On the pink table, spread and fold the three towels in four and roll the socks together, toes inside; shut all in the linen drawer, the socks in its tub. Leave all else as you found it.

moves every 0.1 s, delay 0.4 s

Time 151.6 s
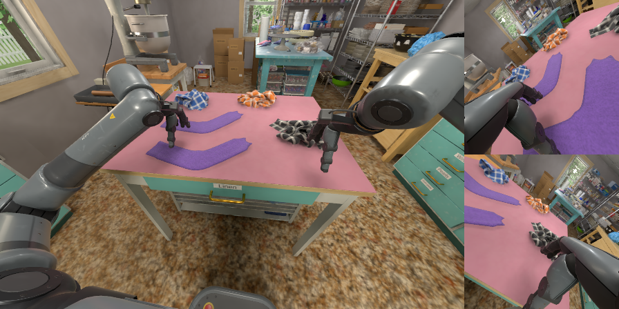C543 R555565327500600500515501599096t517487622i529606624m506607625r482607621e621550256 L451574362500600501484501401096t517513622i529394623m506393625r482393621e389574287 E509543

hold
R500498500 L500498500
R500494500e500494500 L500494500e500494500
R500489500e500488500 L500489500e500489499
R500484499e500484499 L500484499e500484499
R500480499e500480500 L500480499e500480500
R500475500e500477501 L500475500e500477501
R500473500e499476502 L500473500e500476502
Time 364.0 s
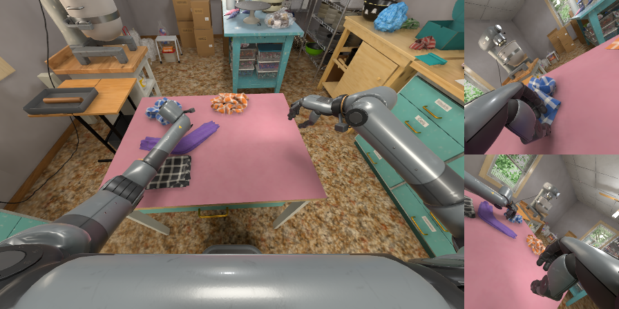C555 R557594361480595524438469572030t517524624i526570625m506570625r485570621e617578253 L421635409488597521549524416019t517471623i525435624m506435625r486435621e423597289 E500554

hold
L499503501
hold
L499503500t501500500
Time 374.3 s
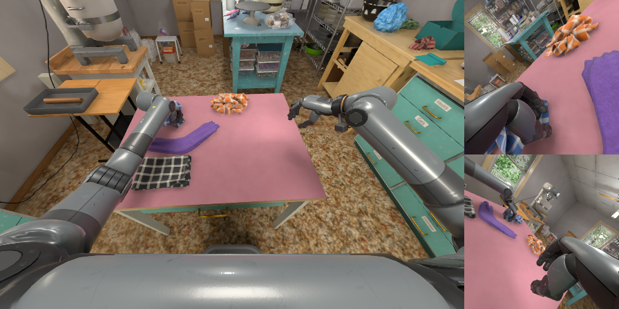C554 R557594361480595524438469572030t517524624i526570625m506570625r485570621e617578254 L426637405500600499480499402022t517473624i525435624m506435624r486433621e416590293 E500554

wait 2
Lt500498500i500500501m500501501r500501500
L499505500t500495499i500502500m500500501r500505500
Lt500497500i500502500m500501500r500503500
L499506500t500496499i500503499r500505500
L499505500t501491498i500506499m500502500r500504500
L499505500t499500500i500500501m500501501r500501500
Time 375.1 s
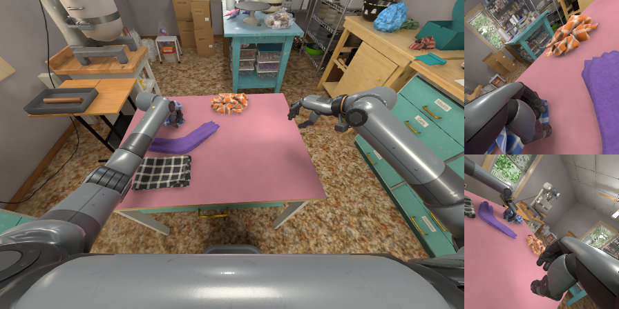C554 R557594361480595524438469572030t517524624i526570625m506570625r485570621e617578254 L426637405500600499480499402020t517471624i525435625m506434624r486435621e416590293 E500554

L499505500499500500500t501491498i500505499m500502500r500502500
L499505500t502480493i499512496m500505498r500502500
Lt504471487i499517493m500508497r500503500
L500505500i499514494m500508497
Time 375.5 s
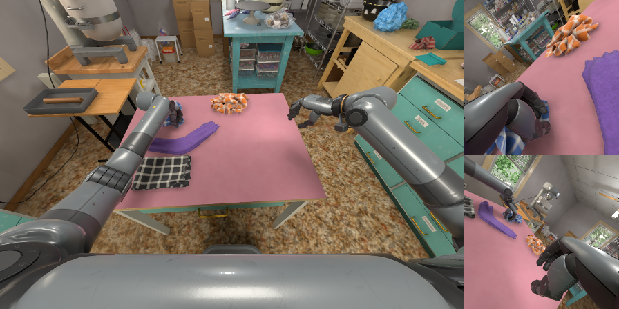C554 R557594361480595524438469572030t517524624i526570625m506570625r485570621e617578253 L426637405500600499480499402011t517465622i525439624m506437624r486440621e417590294 E500554

L500504500499500500500i499513495r500502500
Lt504484492m500504499r500502500
L500504501t503487494i499512496r500503500
Lt500509506i500499502m500499503r500505500
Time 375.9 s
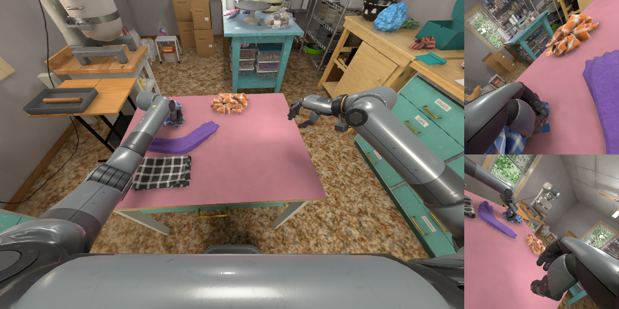C554 R557594361480595524438469572030t517524624i526570625m506570625r485570621e617578253 L426638406500600498480498402000t517451618i524445622m506444622r486442621e417590294 E500554

L499504501t501508505i500499502m500500503r500505500
Lt501504504i500500502m500501502r500505500
Lt501498501i500502501m500503501r500505500
L499506500i500503501m500503501
